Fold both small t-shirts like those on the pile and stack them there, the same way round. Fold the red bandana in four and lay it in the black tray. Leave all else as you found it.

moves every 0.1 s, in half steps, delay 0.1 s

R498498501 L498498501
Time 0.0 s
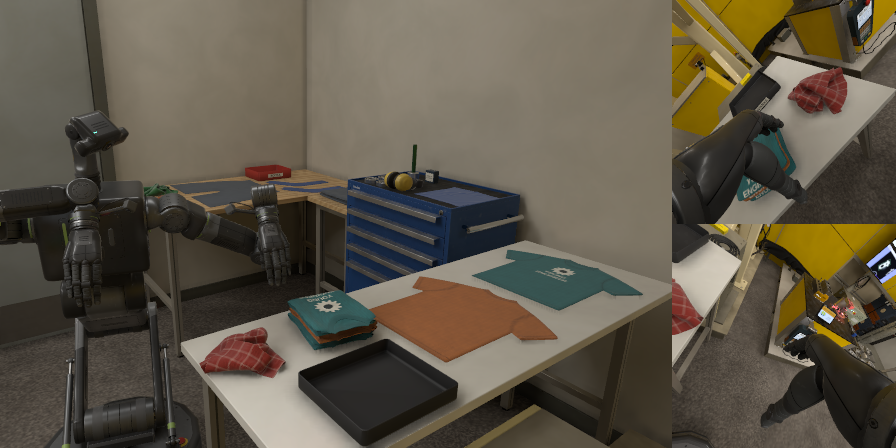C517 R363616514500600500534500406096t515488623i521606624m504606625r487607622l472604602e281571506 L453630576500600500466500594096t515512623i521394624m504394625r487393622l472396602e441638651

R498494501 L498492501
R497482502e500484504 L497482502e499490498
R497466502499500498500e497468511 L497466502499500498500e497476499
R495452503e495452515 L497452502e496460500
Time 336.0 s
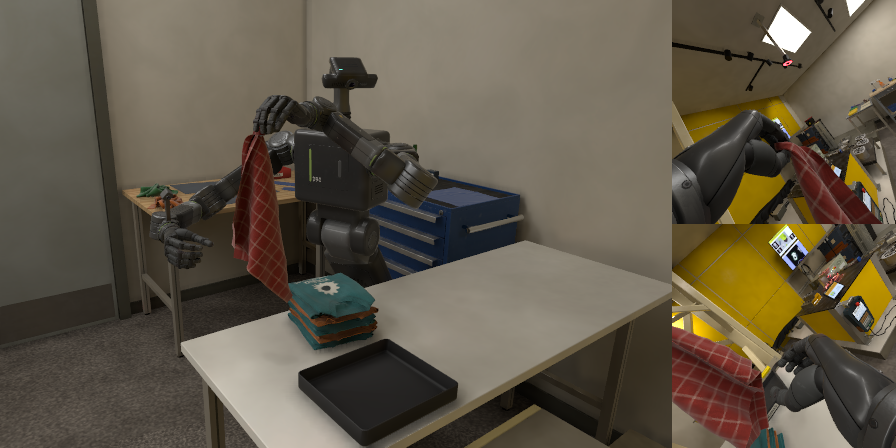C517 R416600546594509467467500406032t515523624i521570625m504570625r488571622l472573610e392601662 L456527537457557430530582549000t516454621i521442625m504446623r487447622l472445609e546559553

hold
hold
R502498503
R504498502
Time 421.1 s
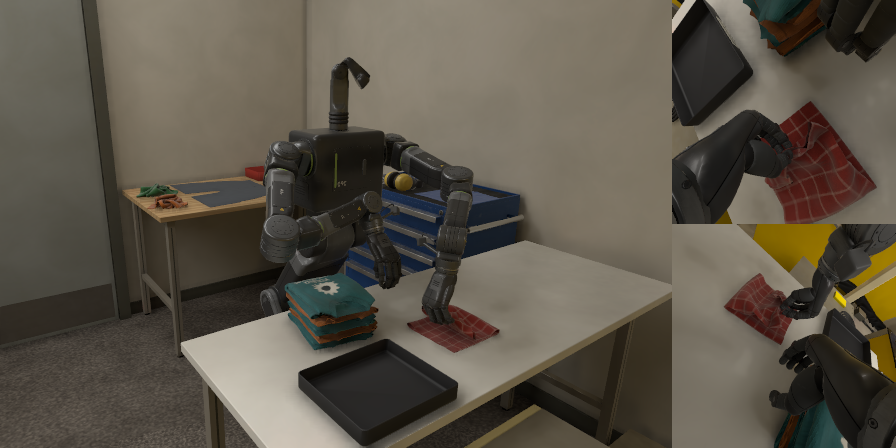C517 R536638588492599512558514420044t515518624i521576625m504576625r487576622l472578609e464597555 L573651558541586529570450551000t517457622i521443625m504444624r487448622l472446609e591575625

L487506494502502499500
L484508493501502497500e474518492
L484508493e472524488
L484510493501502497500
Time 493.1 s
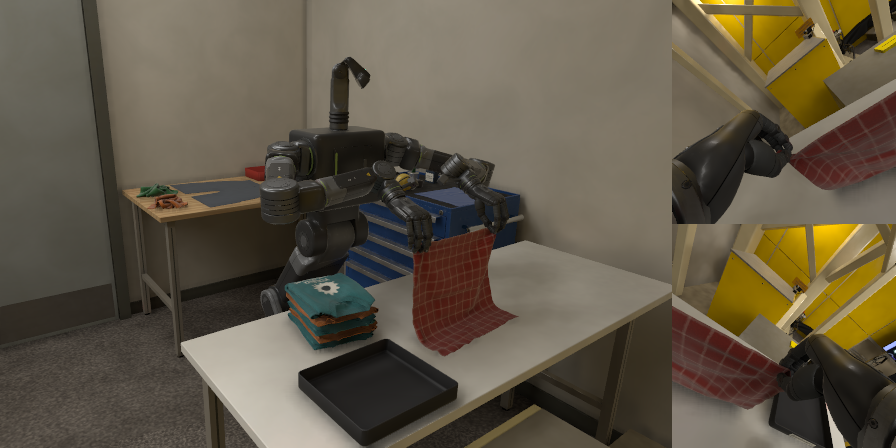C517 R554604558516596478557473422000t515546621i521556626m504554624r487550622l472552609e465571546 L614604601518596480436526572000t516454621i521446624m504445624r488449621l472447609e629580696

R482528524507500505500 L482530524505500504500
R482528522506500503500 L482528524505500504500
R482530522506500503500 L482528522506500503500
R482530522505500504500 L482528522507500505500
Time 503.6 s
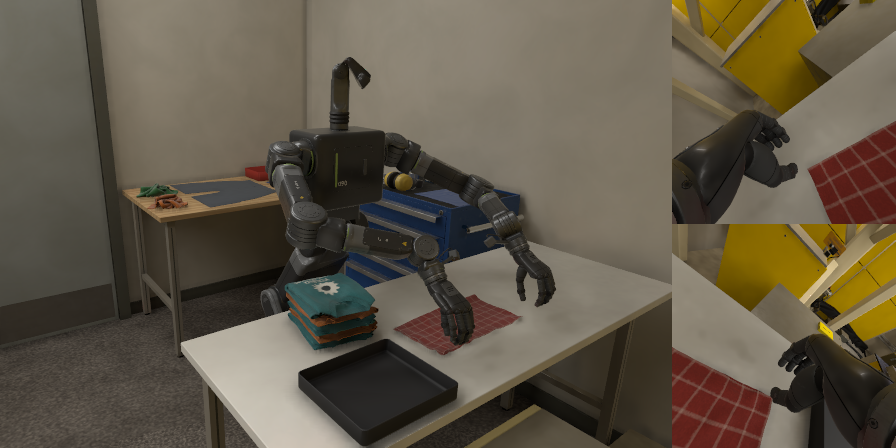C517 R574648528503600495559494419035t515522624i521572626m504572626r487572622l472574609e479586553 L640646577504600495442506581035t515478625i521428625m504428625r488427621l472426609e623591679

R492464509t501498500m500501499 L500468507497500499500i500498500
R490466510499500498500t501498500i500502500m500502500r500502500l500502500 L498472508t500502500m500499500r500499500l500498500
R490468510499500498500 L496474509499500498500m500499500r500499500
R493472511497500499500t500499500m500501500l500501500 L495476507499500498500
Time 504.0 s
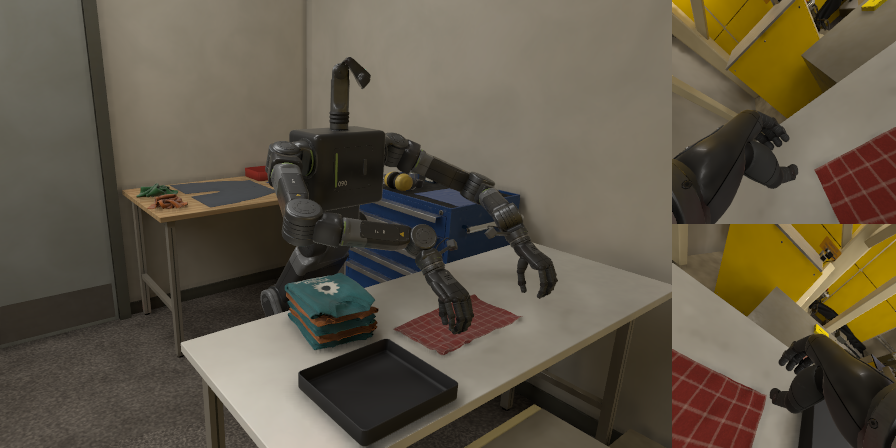C517 R573641530505600494558492419039t515520624i521574625m504574625r487574622l472577609e477584551 L640641578504600493442508581039t514480625i521426625m504426625r488426621l472424609e625589681

R495480507
hold
hold
hold
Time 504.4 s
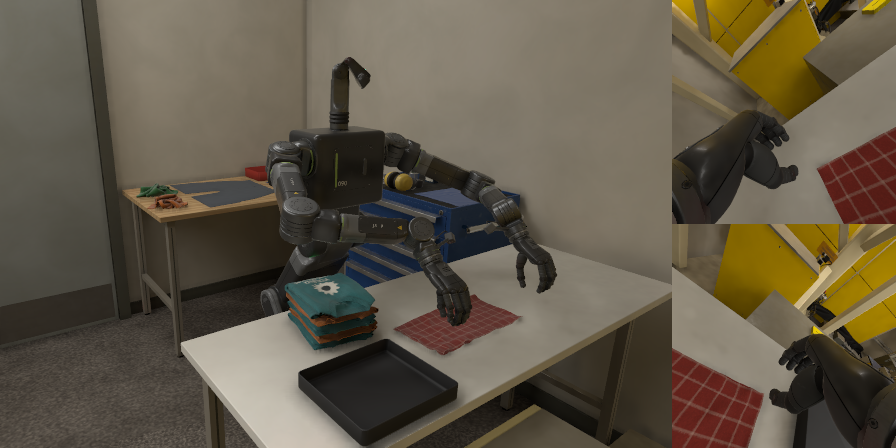C517 R572638531505600493558491419040t515520624i521575626m504574625r487575622l472577609e476583551 L640638579505600493442509581039t514480625i521426625m504426625r488426621l472423609e625589682

L498496501
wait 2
L497496502
hold
L498496501
L498496501
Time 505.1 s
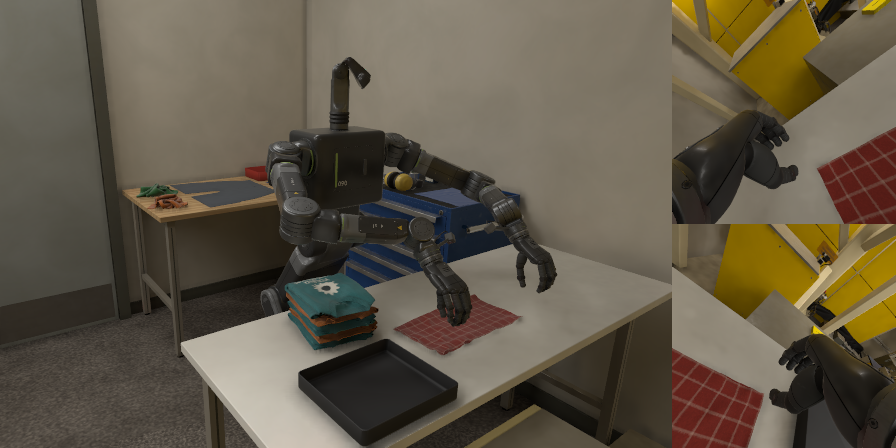C517 R572638531505600493558491419040t515520624i521575626m504574625r487575622l472577609e476583551 L640638579505600493442509581040t514480625i521426625m504426625r488426621l472423609e625589682

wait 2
B500503500
B501513499
B502528499
R503496505500500500500 B503541498
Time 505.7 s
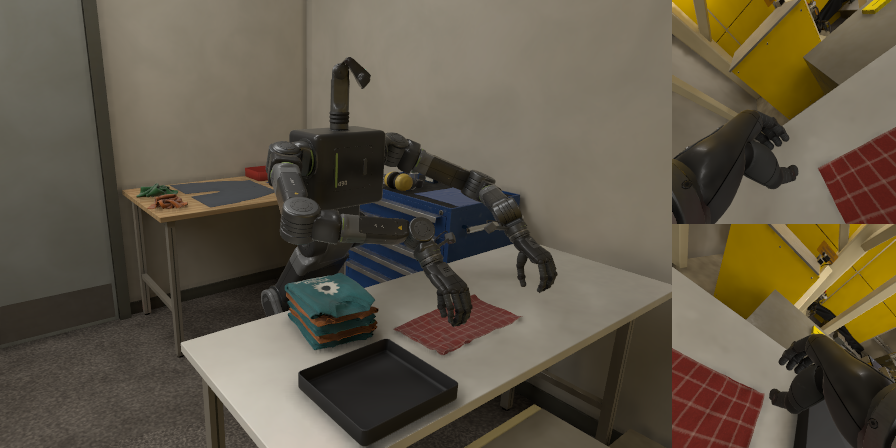C517 R574639532505600493558491419040t515520624i521575626m504574625r487575622l472577609e480583554 L642637580506600493442509581040t514480625i521426625m504426625r488426621l472423609e629588684

R510496510e501492497 B503550498
R507496508 B504553498
B504550499
B503540499
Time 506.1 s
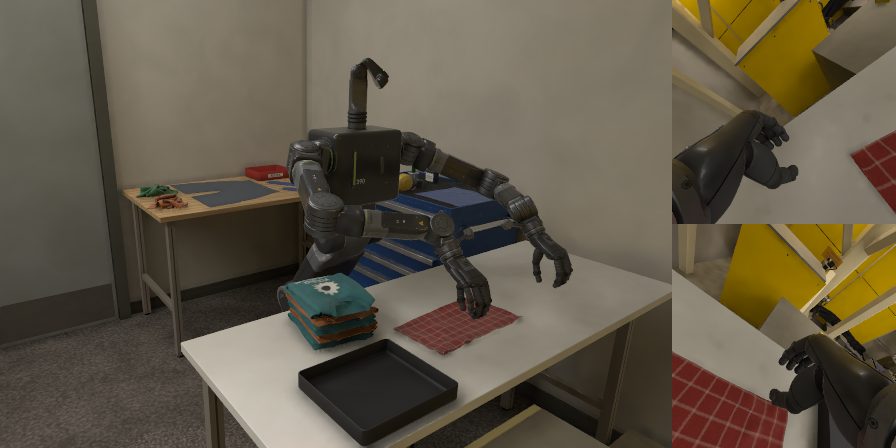C517 R593638544505600493558491419040t515520624i521575626m504574625r487575622l472577609e498582565 L661638592505600493442509581040t514480625i521426625m504426625r488426621l472423609e648589695

B502527499
B501513499
hold
hold
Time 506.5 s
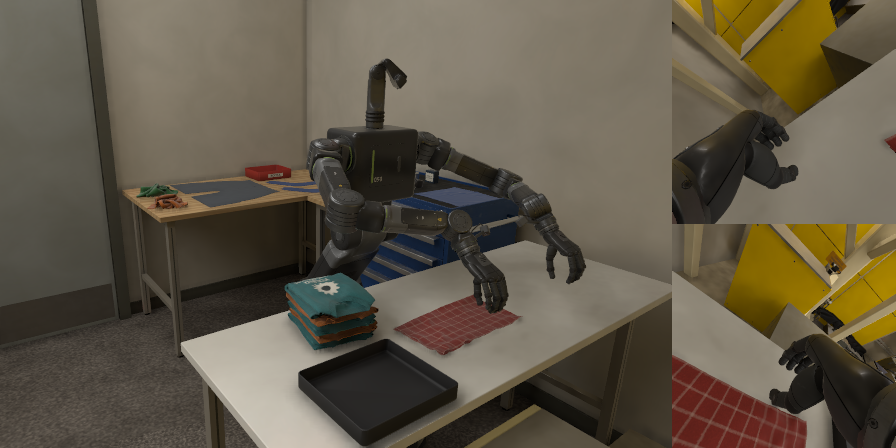C517 R600638549505600493558491419040t515520624i521575626m504574625r487575622l472577609e503582569 L669638596505600493442509581040t514480625i521426625m504426625r488426621l472423609e654589698

hold
hold
hold
hold
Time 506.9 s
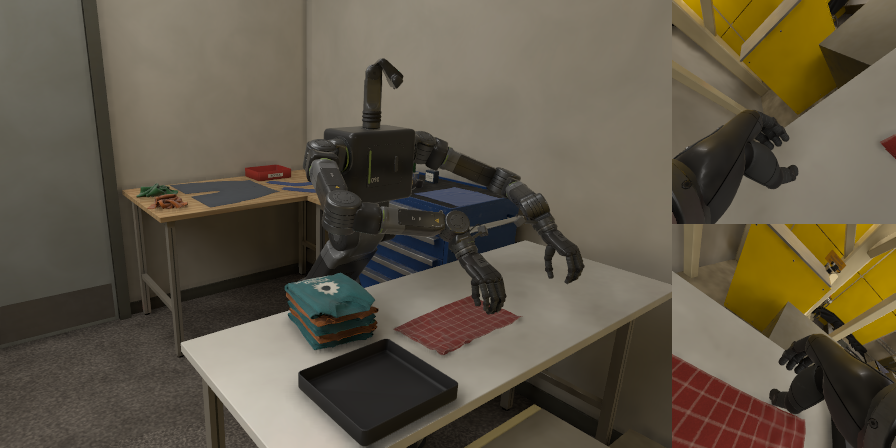C517 R599638548505600493558491419040t515520624i521575626m504574625r487575622l472577609e504582569 L668638595505600493442509581040t514480625i521426625m504426625r488426621l472423609e654589699

hold
hold
R491498501500494500500 L498494504
R487498501500488500500t500499500 L500492507
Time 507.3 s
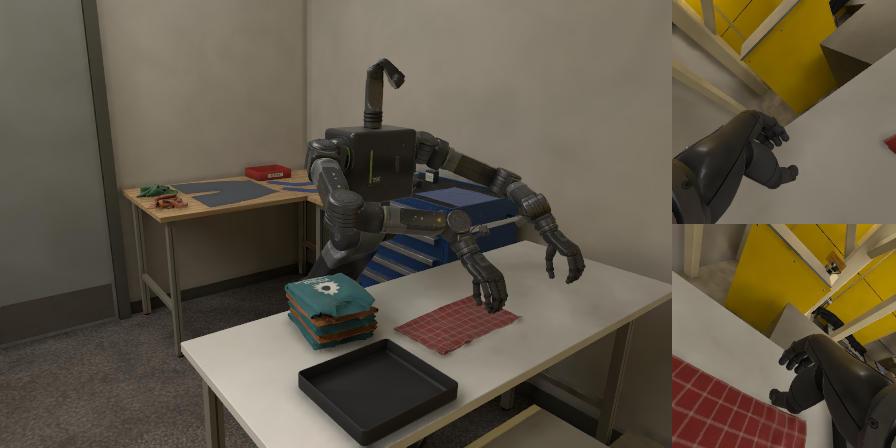C517 R600638548505600493558491419040t515520624i521575626m504574625r487575622l472577609e503582569 L668638596505600493442509581040t514480625i521426625m504426625r488426621l472423609e654589699

R484496500500484500500 L502490511
R482496501500482500500m500501500l500501500 L500488512499500498500
R481498499500480500500 L501488513
R478498499502478499500i500501500r500501500 L501488513
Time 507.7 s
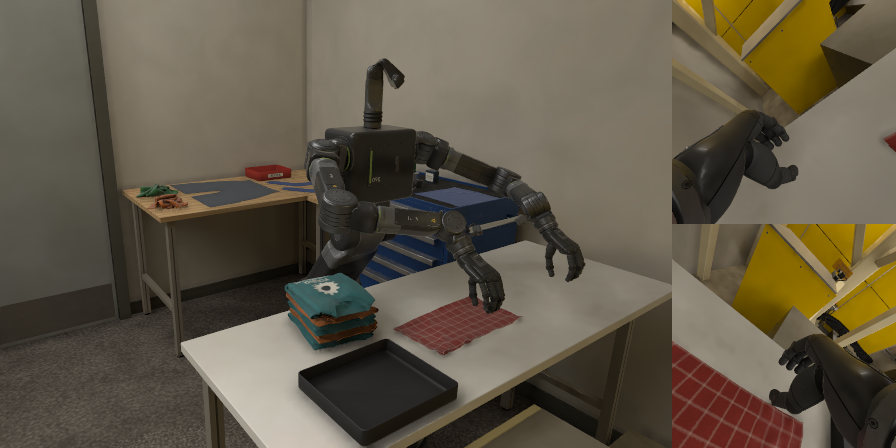C517 R597638548505600493567492426041t515519624i521575626m504575625r487575622l472577609e498581567 L669636598506600493442509581040t514480625i521426625m504426625r488426621l472423609e654588701

R477498500502478499500 L501488513
R476496498500476500500t500499500 L501488513497500499500
R477498500500476500500 L502486515
R475496501500474500500m500501500l500501500 L500488516
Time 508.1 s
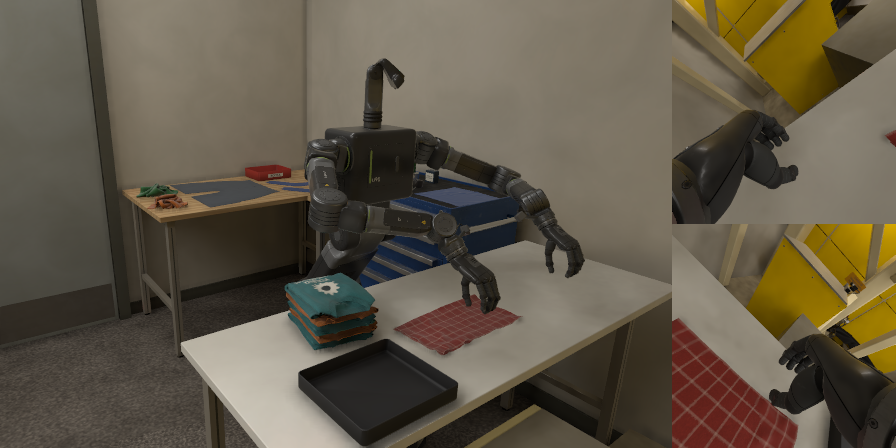C517 R593638548506600495578492437042t515518624i521575626m504575625r487576622l472578609e491580566 L669635600506599491442510581040t514480625i521426625m504426625r488426621l472423609e655587704

R473498502501474502500 L500486516499500498500
R472498500501472502500t500499500i500501500r500501500 L500486516
R471498498502472499500 L501486518
R471498498502472499500e470480496 L499486519
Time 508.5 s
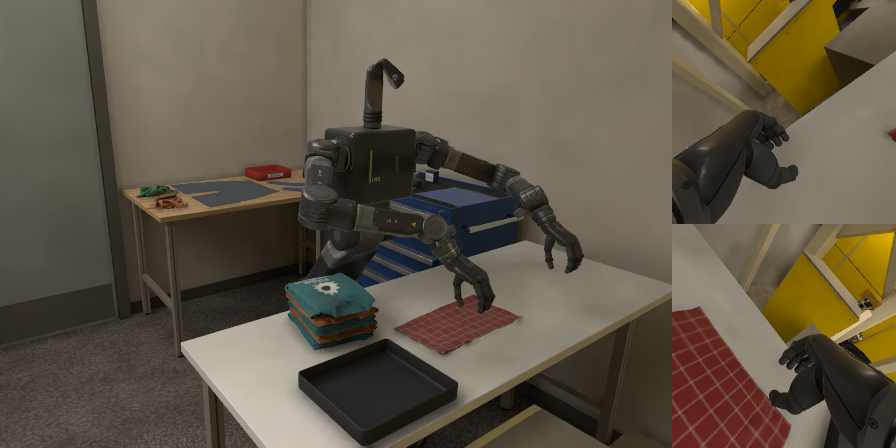C517 R588638548506600496588493453043t515518624i521576626m504576625r487577622l472579609e485578566 L670632603507599491442511581040t514480625i521426625m504426625r488426621l472423609e656586707

R469500499501470502500 L499484519499498498500
R468502500501470502500 L498484517
R468504500500470500500 L499484519497500499500
R468504500500470500500 L499486519
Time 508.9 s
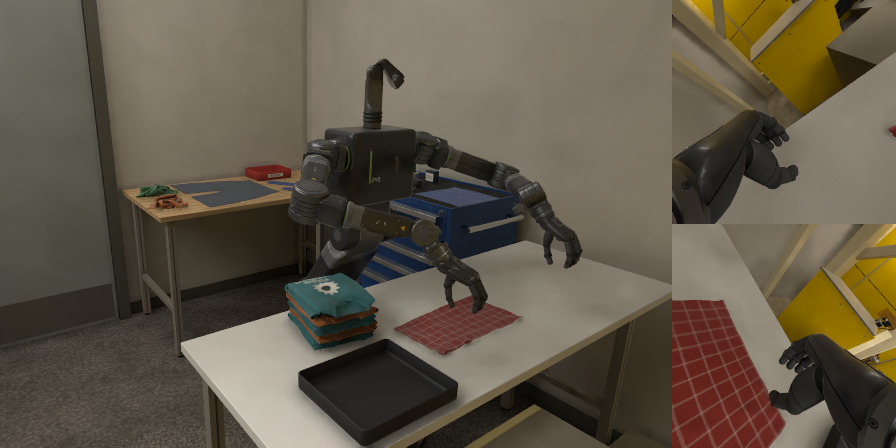C517 R582639548506600498596493471044t515517624i521576626m504576625r487577622l472579609e479575566 L670630607508599490442512580040t514480625i521426625m504426625r488426621l472423609e656584711

R466506501500470500500 L499486519497500499500
R466508501501470502500 L498486517
R465510499500468500500 L499484519499500498500
R468512500500468500500 L497484518499500498500
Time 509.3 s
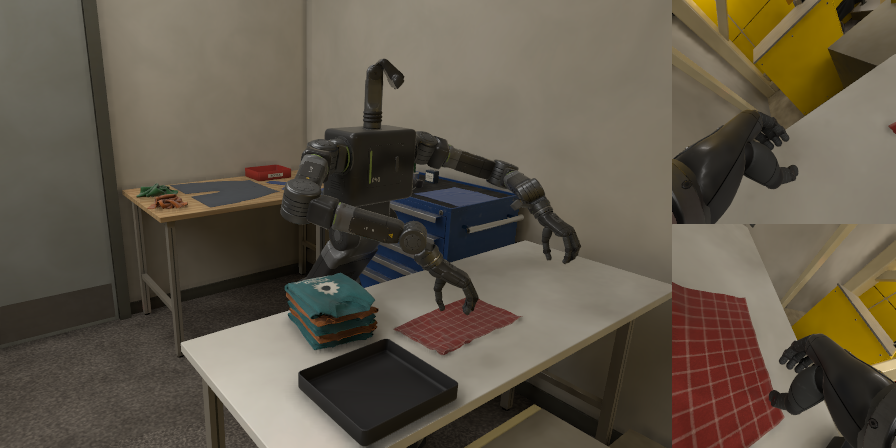C517 R576640547506600500599494492044t515517624i521576626m504576625r487577622l472579609e475576566 L670627610508599489442514580040t514480625i521426625m504426625r488426621l472423609e657583715

R466514501500468500500 L498484520
R469514502498470501500 L497486518
R470514501498470501500 L499486519
R473514502501470502500 L497486518499500498500
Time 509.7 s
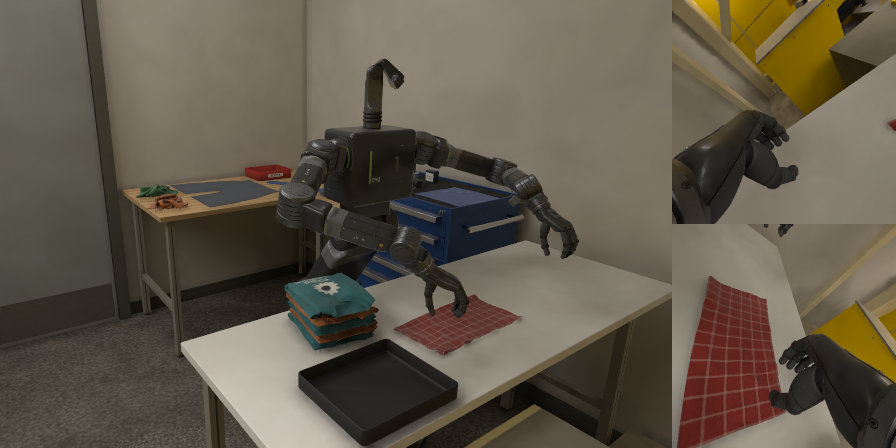C517 R570643548506600500599494513044t515517624i521576626m504576625r487577622l472579609e472579567 L670625614509599488442515580040t514480625i521426625m504426625r488426621l472423609e657581719

R474514503501472502500 L497486518
R477514504500472500500 L497486518
R479516503498474501500 L497486518
R478518501498474501500e509504499 L497488518497500499500
